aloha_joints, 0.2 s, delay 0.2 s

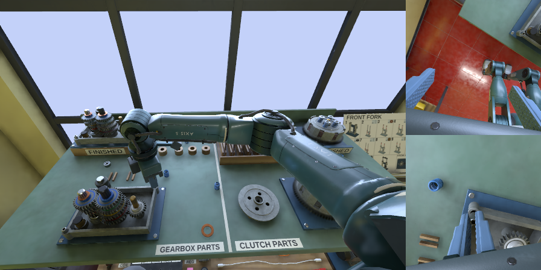R joints 77 12 -83 84 -104 93 -30, 469 0 58, 1 0 -100, -98 -18 -1, 9. L joints 139 82 -111 120 110 -111 40, 320 368 270, -1 0 -100, 0 -100 0, 110. Torso joints 369. Base. Head -20 38. Camera 110 -30 490, 74 -27 -61, -34 -94 0
[2.424, 1.430, -1.933, 2.088, 1.927, -1.934, 0.703, 1.00, 1.336, 0.218, -1.443, 1.470, -1.813, 1.618, -0.517, 0.08, 0.369, 0.000, 0.000, 0.000, -0.350, 0.659]

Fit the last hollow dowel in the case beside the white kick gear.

[2.423, 1.429, -1.933, 2.088, 1.927, -1.934, 0.703, 1.00, 1.324, 0.217, -1.433, 1.469, -1.826, 1.622, -0.315, 0.00, 0.369, 0.000, 0.000, 0.000, -0.349, 0.659]
